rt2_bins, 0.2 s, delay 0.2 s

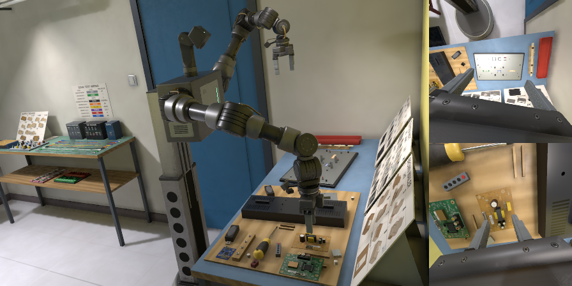R 618 -428 73, -1 1 -100, 4 100 1, 48. L 431 289 510, 0 0 -100, 44 90 0, 110. Base. Camera 789 -1495 738, -39 87 -30, 92 36 -15

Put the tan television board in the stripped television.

0 128 128 127 128 128 128 144 128 128 128 128 128 128 0 128 128 128
